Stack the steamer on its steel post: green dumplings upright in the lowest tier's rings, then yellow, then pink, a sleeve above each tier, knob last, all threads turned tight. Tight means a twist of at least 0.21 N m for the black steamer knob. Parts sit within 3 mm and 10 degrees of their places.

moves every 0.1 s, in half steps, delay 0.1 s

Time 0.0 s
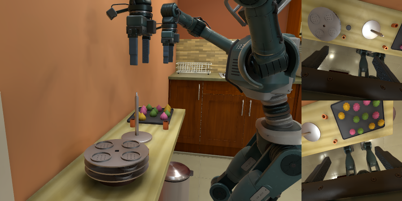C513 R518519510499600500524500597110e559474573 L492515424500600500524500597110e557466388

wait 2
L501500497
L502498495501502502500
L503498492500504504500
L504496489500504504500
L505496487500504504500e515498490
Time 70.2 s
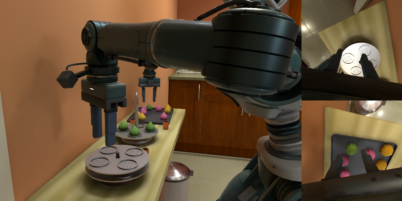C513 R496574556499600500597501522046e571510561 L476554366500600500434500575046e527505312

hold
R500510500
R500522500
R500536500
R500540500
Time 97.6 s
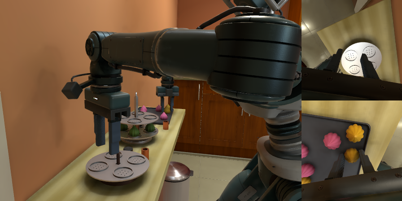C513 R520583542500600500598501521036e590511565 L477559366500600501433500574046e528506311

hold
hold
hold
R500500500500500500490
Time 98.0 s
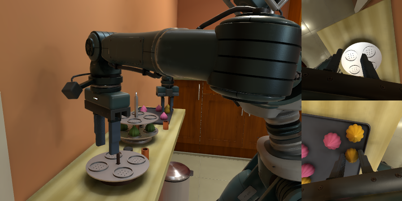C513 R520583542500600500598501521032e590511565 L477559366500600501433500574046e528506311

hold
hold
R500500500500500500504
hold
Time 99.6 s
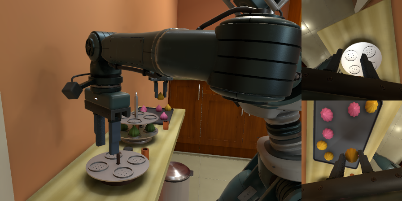C513 R508560520500600500593500536033e569502559 L477559366500600501433500574046e528506311

R453482414499478503500
R453482414498478501500
R453482414500478500500
R452480412500478500500
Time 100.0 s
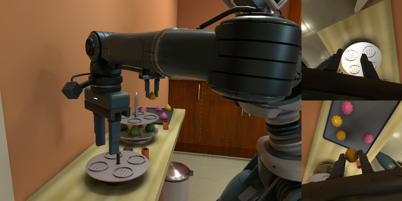C513 R499557503500600500587500550032e556499552 L477559366500600500433500574046e528506311

R452482412498478501500e431482436
R452482412498478501500
R453480414498478501500
R453482414500480500500
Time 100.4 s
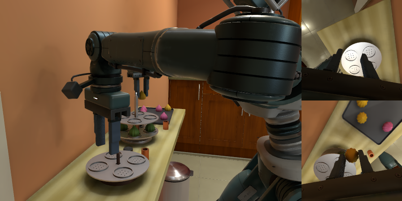C513 R487552481500600500576500565032e537495534 L477559366500600500433500574046e528506311

R453484414500484500500
R456486419498488501500
R459492426499492503500
R470500443
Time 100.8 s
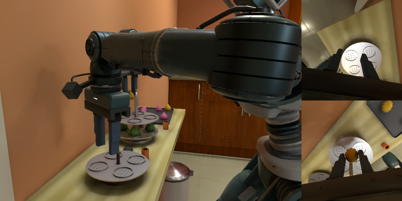C513 R477549462500600499568500574032e527495516 L477559366500600500433500574046e528506311

R481506467
R491506487500500500500
hold
R500502500
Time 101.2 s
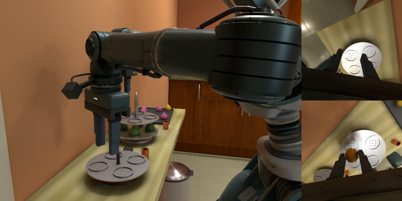C513 R473549456500600500567500574032e525496511 L477559366500600501433500574046e528506311

R500500500
hold
R500504500
R502514499
R502530499
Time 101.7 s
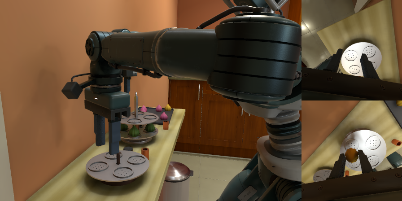C513 R473551455500600500567500574032e525497511 L477559366500600501433500574046e528506311

R500546500
R500550500
R500546500
R500534500
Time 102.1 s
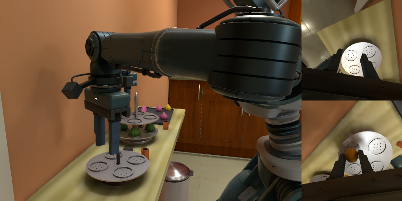C513 R473560455500600500567500574032e524500512 L477559366500600501433500574046e528506311

R500520500500500500514
hold
R500502500
hold
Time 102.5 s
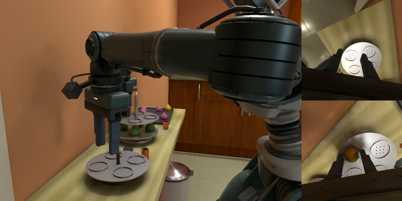C513 R474564455500600500567500574046e524503512 L477559366500600501433500574046e528506311

hold
hold
R500488500
R501474502
R503454505e506470504
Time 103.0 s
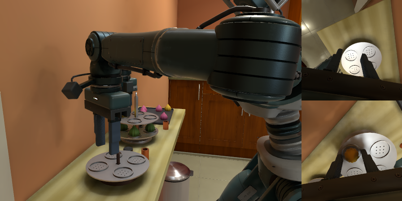C513 R473562455500600500567500574046e524502512 L477559366500600501433500574046e528506311

R504438513
R512446543500504500500
R522468572500510500500
R525492588500512500500
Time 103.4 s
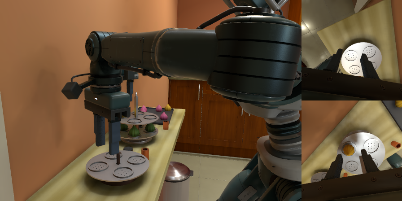C513 R475551462500600500569500573046e528495520 L477559366500600501433499574046e528506311

R525508592500514500500
R526518594500516500500
R527524591500516500500
R526528590499516498500
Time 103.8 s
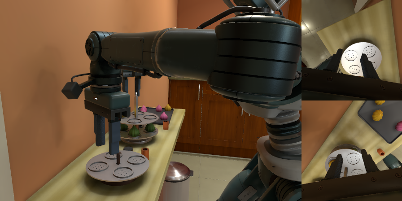C513 R481553483499600499576501565046e538498537 L477559366500600501433500574046e528506311

R525532588501516497500e549510554
R524542584502516499500
R522552576500514500500
R517560556500510500500
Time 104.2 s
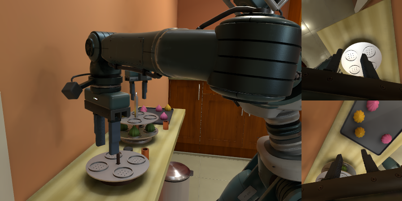C513 R487561502499600499584501555046e549502548 L477559366500600501433500574046e528506311

R511562537502506499500
R505548520502504499500
R501530506
R500514500
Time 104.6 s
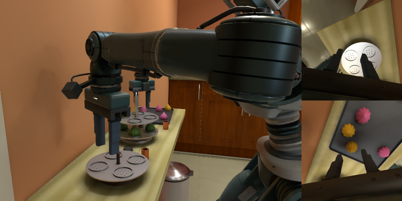C513 R489572509500600500586500551046e551506550 L477559366500600501433500574046e528506311

R500504500
hold
hold
R498510501
R498522501
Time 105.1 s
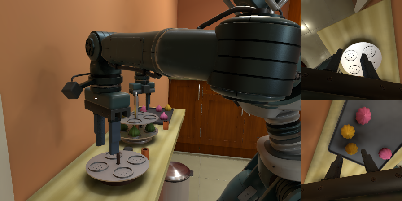C513 R489574509500600500586500551046e551507550 L477559366500600501433500574046e528506311

R500536500
R500540500
R500530500
R500516500
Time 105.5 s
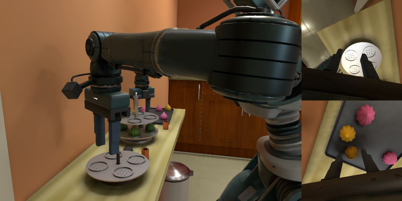C513 R489581509500600500586500551046e551510550 L477559366500600501433500574046e528506311

R500506500
hold
R500500500500500500488
hold
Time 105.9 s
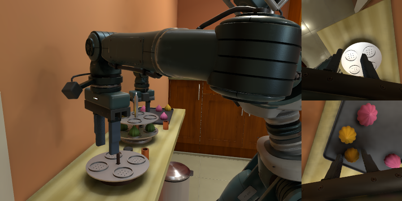C513 R489583509500600500586500551046e550511550 L477559366500600501433500574046e528506311

hold
R500500500500500500497
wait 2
R500500500500500500497
hold
R500500500500500500496
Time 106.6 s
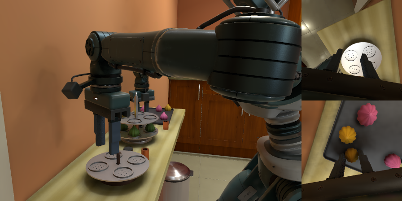C513 R489583509500600500586500551032e550511550 L477559366500600501433500574046e528506311

R500500500500500500490
hold
R500500500500500500503
hold
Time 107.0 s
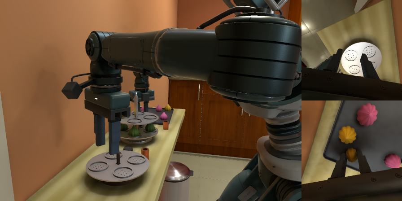C513 R489583509500600500586500551027e550511550 L477559366500600501433500574046e528506311

hold
R500488500
R502472499
R505446491
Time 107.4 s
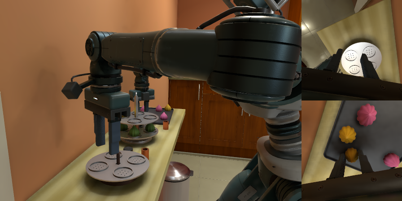C513 R489581509500600500586500551032e550510550 L477559366500600501433500574046e528506311

R507428479
R513424458500498500500
R522432436500496500500
R529446419500496500500
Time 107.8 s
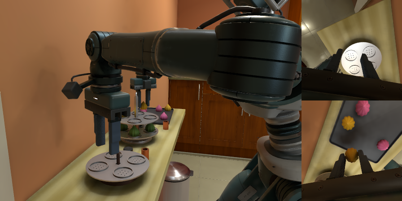C513 R491566502500600500585501552032e551505550 L477559366500600501433500574046e528506311

R531460409500496500500
R532470406e467472465
R531472405499496498500
R530472403499496498500
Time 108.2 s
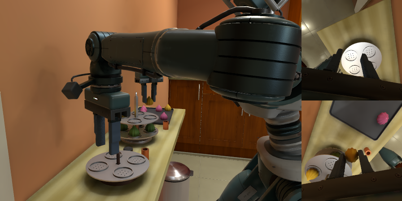C513 R499557480500600500584500555032e543497541 L477559366500600501433500574046e528506311

R525474401500496500500
R513474400500496500500
R501474402500496500500
R474476410498496501500
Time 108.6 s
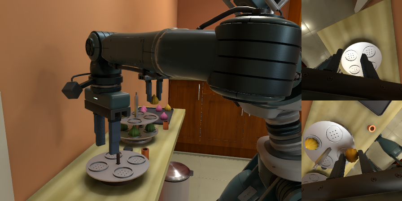C513 R503551458500600500582500557032e533493526 L477559366500600501433500574046e528506311

R449478423497496499500
R433486441
R431494458500498500500
R450506475
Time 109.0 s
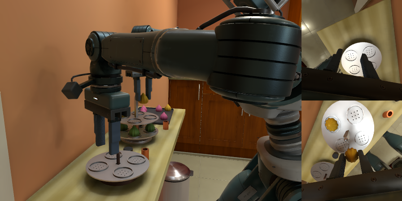C513 R491548445501600500581500558032e526493513 L477559366500600501433500574046e528506311

R471512487
R487510495
hold
hold
